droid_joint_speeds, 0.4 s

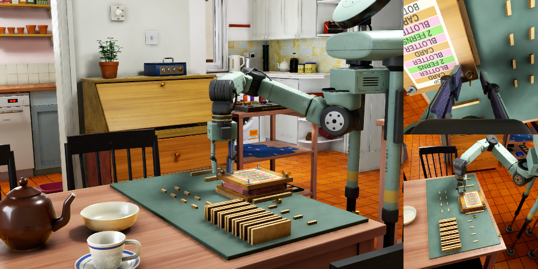R joints 44 110 -85 111 -70 87 151, 665 109 837, 0 0 -100, 100 9 0, 37. Torso joints 544. Base. Camera 946 1600 1199, -14 -98 -16, -99 15 -2

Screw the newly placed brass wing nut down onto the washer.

[-0.03, -0.23, 0.15, 0.01, -0.17, 0.22, -2.05, 0.68, 0.001, 0.000, 0.000, 0.000]
